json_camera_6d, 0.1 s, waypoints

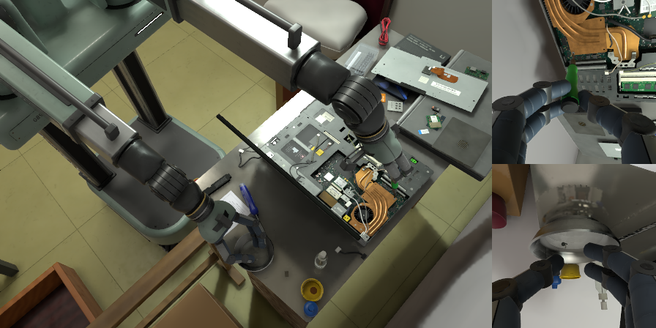R 16 189 802, 68 62 39, 50 -78 38, 20, tips 0 -19 146, 12 18 147, -12 18 147. L 305 8 758, 53 45 72, -38 -63 68, 6, tips 0 11 145, 12 -11 146, -12 -14 146. Camera 828, -10 -48 -87
{"right": {"position": [0.016, 0.189, 0.802], "rotation": [-0.544, 0.063, 0.836, 0.496, -0.780, 0.381], "gripper": 0.020, "thumb": [0.000, -0.019, 0.146], "index": [0.012, 0.018, 0.147], "middle": [-0.012, 0.018, 0.147]}, "left": {"position": [0.305, 0.008, 0.758], "rotation": [-0.760, 0.630, 0.160, -0.381, -0.630, 0.676], "gripper": 0.006, "thumb": [0.000, 0.011, 0.145], "index": [0.012, -0.011, 0.146], "middle": [-0.012, -0.014, 0.146]}}

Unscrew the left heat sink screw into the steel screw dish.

{"right": {"position": [0.016, 0.189, 0.802], "rotation": [-0.545, 0.063, 0.836, 0.496, -0.780, 0.381], "gripper": 0.020, "thumb": [0.000, -0.019, 0.146], "index": [0.012, 0.018, 0.147], "middle": [-0.012, 0.018, 0.147]}, "left": {"position": [0.307, 0.006, 0.759], "rotation": [-0.822, 0.214, 0.529, 0.170, -0.793, 0.586], "gripper": 0.000, "thumb": [0.000, -0.005, 0.137], "index": [0.012, -0.003, 0.143], "middle": [-0.012, 0.002, 0.140]}}
